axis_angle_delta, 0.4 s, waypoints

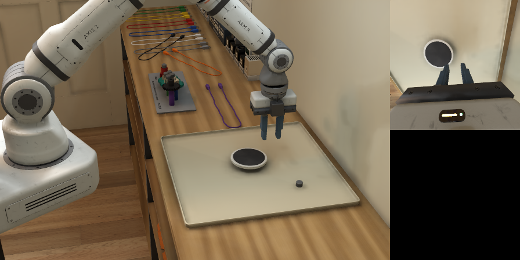R 595 -265 102, 1 1 -100, 85 -52 1, 28. Base. Camera -367 -1116 837, 55 67 -49, 77 -64 -1

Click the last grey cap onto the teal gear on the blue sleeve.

position: -1.3 -11.9 -5.3; rotation: -0.94 0.35 0.00 0.5
base: 0.0 0.0 0.0
